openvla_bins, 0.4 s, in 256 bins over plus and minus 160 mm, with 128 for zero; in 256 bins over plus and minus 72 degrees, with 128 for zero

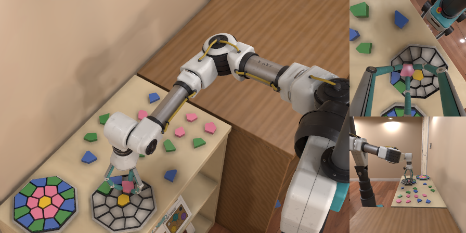R -145 215 1589, -1 62 78, -25 76 -60, 33, tips 0 -23 199, 20 12 199, -19 11 199. Base. Camera 1418, 1 -62 -78

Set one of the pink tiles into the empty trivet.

128 132 134 129 129 128 27 128 125 128 134 131 130 123 131 129 128 128 128
